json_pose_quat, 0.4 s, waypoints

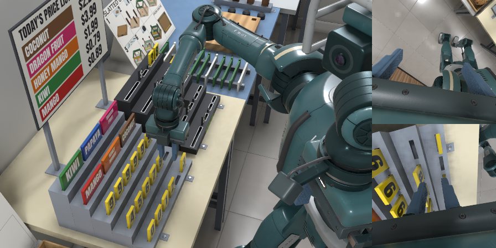R 370 -257 131, -1 0 -100, -86 50 0, 28. L 268 318 543, 0 0 -100, 0 -100 0, 110. Base. Camera 516 598 1025, -17 -73 -67, -98 21 1
{"right": {"position": [0.370, -0.257, 0.131], "rotation": [0.004, 0.498, -0.867, 0.000], "gripper": 0.028}, "left": {"position": [0.268, 0.318, 0.543], "rotation": [0.000, -1.000, 0.000, -0.001], "gripper": 0.110}, "base": [0.000, 0.000, 0.000]}

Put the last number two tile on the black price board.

{"right": {"position": [0.372, -0.208, 0.074], "rotation": [0.002, 0.497, -0.868, -0.002]}}
